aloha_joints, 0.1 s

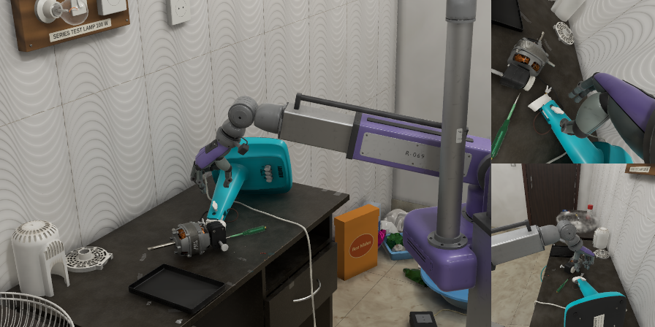R joints -67 101 153 -4 -69 -20, 338 655 128, 23 -15 -96, 14 98 -12, 46, tips 15 17 122, 24 78 123, 6 77 123, -9 31 78, -18 32 70. Torso joints 468. Camera -1461 875 898, 92 -16 -37, -19 -98 -5
[-1.173, 1.764, 0.153, -0.070, -1.196, -0.349, 0.49, 0.015, 0.017, 0.122, 0.024, 0.078, 0.123, 0.006, 0.077, 0.123, -0.009, 0.031, 0.078, -0.018, 0.032, 0.070, 0.468]

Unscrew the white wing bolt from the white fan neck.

[-1.165, 1.740, 0.149, -0.051, -1.167, -0.378, 0.49, 0.015, 0.017, 0.122, 0.024, 0.078, 0.123, 0.006, 0.078, 0.123, -0.009, 0.031, 0.077, -0.018, 0.032, 0.071, 0.468]
